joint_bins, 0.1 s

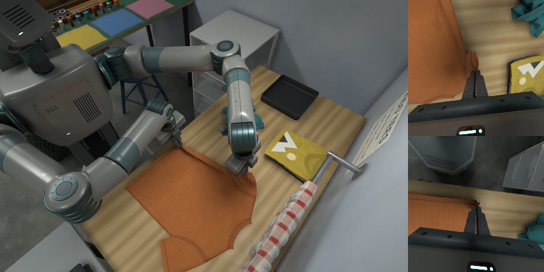R joints 95 -10 -91 101 -90 76 -72, 398 243 815, -1 20 -98, -6 98 20, 4. L joints 103 40 -101 87 91 -94 49, 686 319 865, 5 18 -98, -6 98 17, 4. Torso joints 537. Base. Camera 844 -40 1608, -41 40 -82, 70 71 0

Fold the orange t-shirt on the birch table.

127 134 130 135 125 124 130 1 131 120 126 128 128 125 133 2 127 128 128 128
